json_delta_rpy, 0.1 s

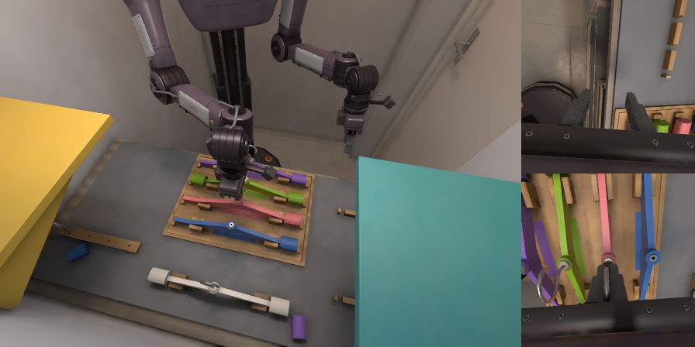R 540 -101 1017, 0 0 -100, 88 -47 0, 4. L 452 280 1002, 27 0 -96, 85 -47 24, 48. Base. Camera 853 -120 1595, -52 14 -84, 26 96 -1

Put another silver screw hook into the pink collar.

{"right": {"position": {"x": 0.0, "y": -0.9, "z": -1.0}, "grip": 0.00}}
